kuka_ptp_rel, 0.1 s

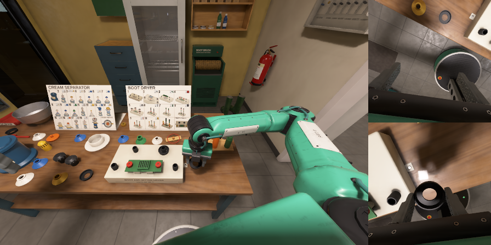R joints 76 44 -84 133 -100 95 -66, 396 -144 123, 0 0 -100, -44 -90 1, 57. L joints 150 83 -128 124 107 -104 41, 400 427 316, 0 0 -100, 0 -100 0, 110. Torso joints 550. Base. Head -15 42. Camera 135 -21 617, 72 -19 -67, -26 -97 0

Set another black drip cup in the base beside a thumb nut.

R: PTP_REL {A1 0.26, A2 -3.98, A3 -0.20, A4 -2.64, A5 -0.01, A6 0.37, A7 2.54}
R: GRIP(50.7)
L: PTP_REL {A1 0.09, A2 -0.03, A3 0.06, A4 -0.05, A5 0.11, A6 -0.11, A7 0.00}
SET_torso({t1 -1.0})
